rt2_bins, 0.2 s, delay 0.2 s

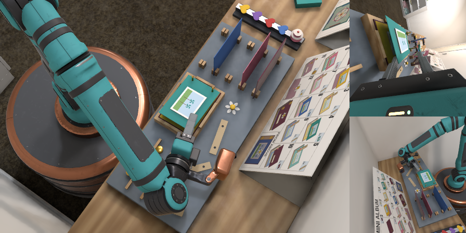R 507 -184 105, 12 95 -30, 12 28 95, 50. Base. Camera 584 -568 1140, -11 36 -93, 98 17 -5

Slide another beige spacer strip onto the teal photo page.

0 121 109 129 124 128 126 139 128 128 128
